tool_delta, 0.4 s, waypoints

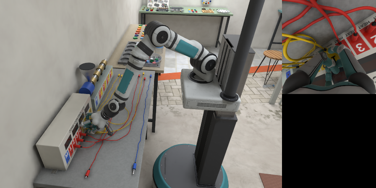R -295 826 866, -69 72 5, -72 -69 5, 38, tips 0 28 100, 6 0 142, 16 22 107, -17 21 107, -15 -6 147. Base. Camera 872, 0 56 83, 100 0 0

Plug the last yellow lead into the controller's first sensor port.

R501487492499500500501t500500501i483502488m500500500r500501500l521508487 B500500500
